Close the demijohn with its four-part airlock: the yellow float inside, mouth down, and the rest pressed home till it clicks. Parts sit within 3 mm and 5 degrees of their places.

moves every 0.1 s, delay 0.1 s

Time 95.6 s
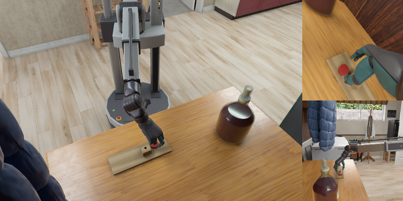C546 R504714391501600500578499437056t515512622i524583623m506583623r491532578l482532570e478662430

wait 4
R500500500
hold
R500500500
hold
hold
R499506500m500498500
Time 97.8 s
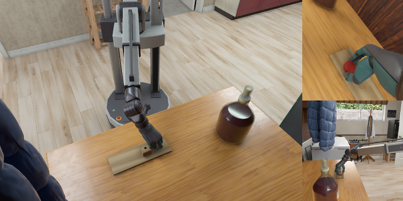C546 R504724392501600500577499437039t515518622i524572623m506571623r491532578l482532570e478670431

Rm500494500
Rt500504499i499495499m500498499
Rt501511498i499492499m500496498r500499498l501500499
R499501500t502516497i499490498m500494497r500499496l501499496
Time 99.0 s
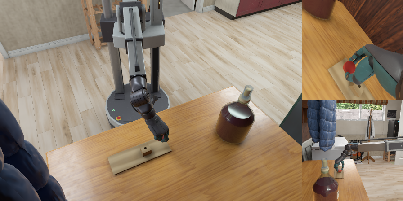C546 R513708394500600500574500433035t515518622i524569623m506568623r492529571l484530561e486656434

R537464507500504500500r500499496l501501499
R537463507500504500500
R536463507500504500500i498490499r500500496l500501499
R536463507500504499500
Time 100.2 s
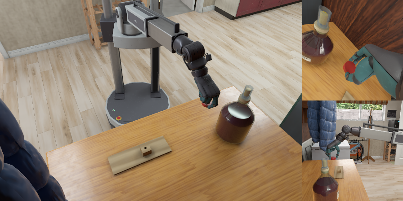C546 R563660404500600500560500420035t515518622i524569624m506568623r492529564l483531556e532615446

R543472509500504500500
R544476509500504500500
R546481509500504500500
R546487509500504500500
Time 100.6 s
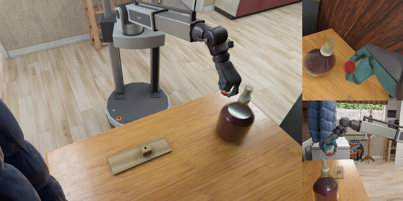C546 R582648409500600500555500416035t515518622i524569623m506568623r492529564l483531556e550604450

R541493508500504499500
R533497507500503499500
R524500505
R516502503500501500500
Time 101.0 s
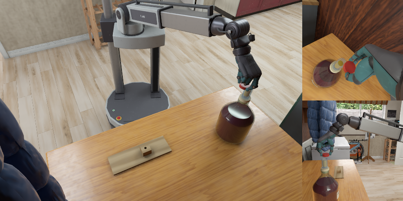C546 R600644413500600500550500413035t515518622i524569623m506568623r492529564l483531556e568600453

R508502501
R504501500
R501500500
Rm500495499
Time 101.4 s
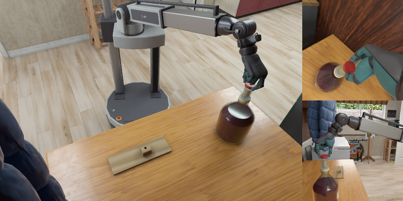C546 R605645414500600500549500413035t515518622i524569623m506568623r492529564l483531556e573601454

hold
hold
hold
hold
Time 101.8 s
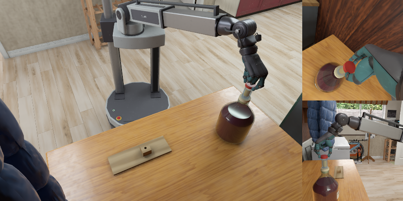C546 R605645414500600500549500413035t515518622i524569623m506568623r492529564l483531556e573601454

hold
R498499499
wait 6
R499501499
R499502499
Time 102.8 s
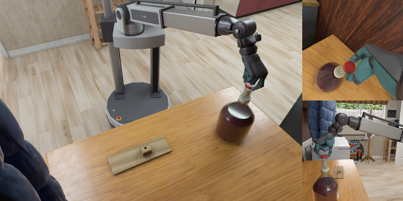C546 R605645414500600500549500413035t515518622i524569623m506568623r492529564l483531556e572601454

R499503499
R499504499
R499505500
R499505500
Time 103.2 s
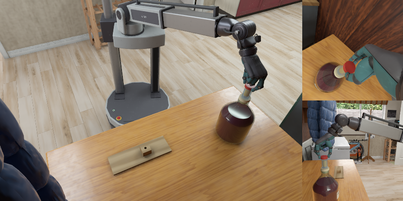C546 R605646413500600500549500413035t515518622i524569623m506568623r492529564l483531556e572602454

R499505499
R499505499
R499503499
R499501499
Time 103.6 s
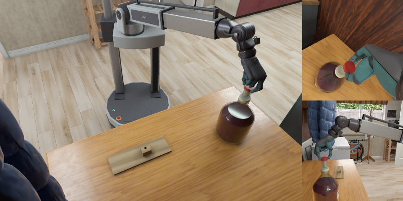C546 R605648414500600500549500413035t515518622i524569623m506568623r492529564l483531556e572604454

hold
hold
R499503499t503522494i498487497m500493497
R499506499t503523494i498486497m500492497
R499508499t503524493
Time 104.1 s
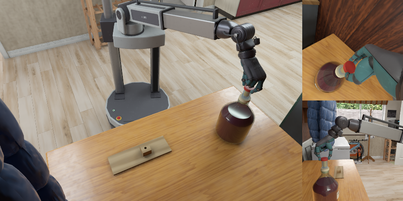C546 R605649414500600500549500413034t515518622i524568623m506568623r492529564l483531556e572605454

R499509499t503523494
hold
hold
R499503498
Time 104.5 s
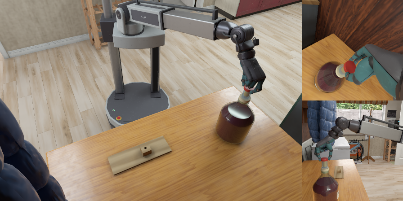C546 R605650414500600500549500413034t515519622i524568623m506567622r492529564l483531556e572606454

R499498499
R499498499
hold
hold
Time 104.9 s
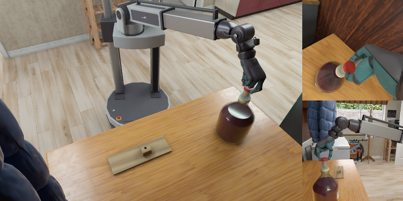C546 R605649414500600500549500413034t515518622i524568623m506567622r492529564l483531556e572605454

R499498499
hold
R499498499
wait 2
R499499499t501512498i499493499m500497499r500500499
R499500499t499500500i499500500m500501500r500501500l500501500
Rt500499500i500501500r499500500l499500500
Rm500501500r500500499l500499500
Rt501500500i500501500m500501500r500499500l500499500
Rt500499500i500501500l501500500
Rt500496500i500505500m500505500r500500501l501500501
Rt500493499i500510499m500510500r499501505l500500502
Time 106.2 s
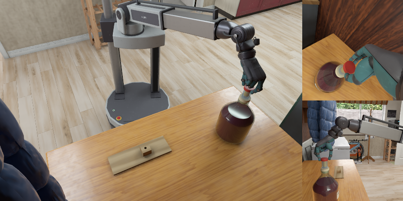C546 R605649414500600500549500413039t516516622i524570623m506569623r492529564l483530556e572605454

Rt500492499i500513499m500513500l500500507
R499496499t500491500i500513500m500514500l500500509
R499487500t500492500i500511500m500512500r500501508l500501510
R497477502t500495501r500501507
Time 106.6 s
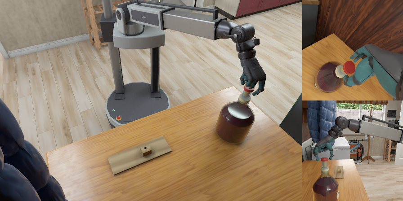C546 R605649413500600500549500413060t515507622i524583623m506582623r491530570l483530561e572604454

R492468508t500499500
R487466514t500501500r500501503l500501502
R484470518t500502500l500501502
R485478517l500501503
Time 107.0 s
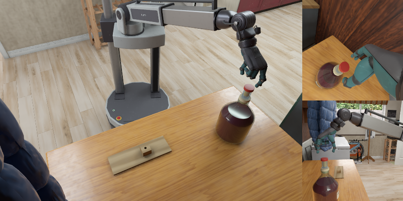C546 R602636417500600500549500413071t515503622i524590623m506590623r492531577l482531568e570594458

R488486513
R492491507
hold
R499499500
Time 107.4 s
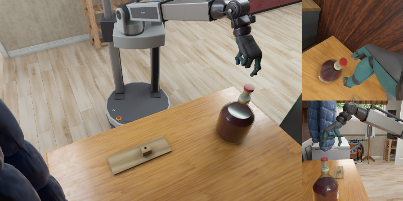C546 R597629423500600500549500413070t515504622i524590623m506590623r492531579l482532570e565588463

hold
hold
hold
hold
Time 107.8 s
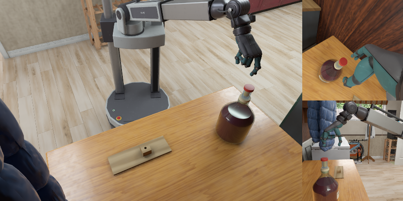C546 R597629423500600500549500413070t515504622i524590623m506590623r492531579l482532570e565588463

hold
hold
hold
hold
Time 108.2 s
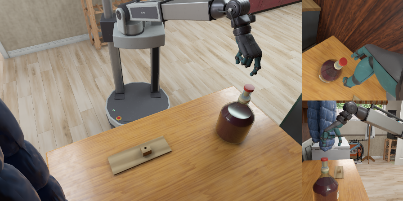C546 R597629423500600500549500413070t515504622i524590623m506590623r492531579l482532570e565588463

hold
hold
hold
hold
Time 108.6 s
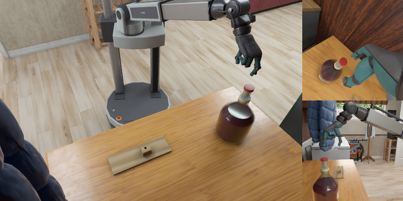C546 R597629423500600500549500413070t515504622i524590623m506590623r492531579l482532570e565588463

done
